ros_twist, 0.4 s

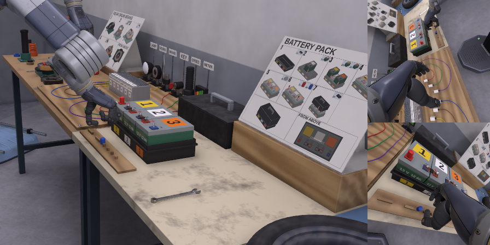R 377 -128 67, 0 0 -100, 97 -23 0, 15, tips 17 26 107, 17 68 108, 6 44 74, -10 40 66, -21 39 60. L 420 270 251, -7 25 -97, -25 93 26, 85, tips 15 3 124, 21 -97 125, 4 -97 125, -12 -98 122, -27 -94 107. Base. Camera -91 -1344 534, 50 80 -32, 86 -51 6

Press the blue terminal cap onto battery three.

right_twist: {linear: {x: 0.000, y: 0.001, z: -0.042}, angular: {x: 0.00, y: 0.00, z: -0.05}}
right_gripper: {position: 0.015}
right_thumb: {thumb_x: 0.000, thumb_y: 0.000, thumb_z: 0.000}
right_index: {index_x: 0.000, index_y: 0.000, index_z: 0.000}
right_middle: {middle_x: 0.000, middle_y: 0.000, middle_z: 0.000}
right_ring: {ring_x: 0.000, ring_y: 0.000, ring_z: 0.000}
right_little: {little_x: 0.000, little_y: 0.000, little_z: 0.000}
left_twist: {linear: {x: 0.001, y: 0.000, z: 0.000}, angular: {x: 0.00, y: 0.00, z: 0.00}}
left_gripper: {position: 0.085}
left_thumb: {thumb_x: 0.000, thumb_y: 0.000, thumb_z: 0.000}
left_index: {index_x: 0.000, index_y: 0.000, index_z: 0.000}
left_middle: {middle_x: 0.000, middle_y: 0.000, middle_z: 0.000}
left_ring: {ring_x: 0.000, ring_y: 0.000, ring_z: 0.000}
left_little: {little_x: 0.000, little_y: 0.000, little_z: 0.000}
cmd_vel: {linear: {x: 0.000, y: 0.000}, angular: {z: 0.000}}
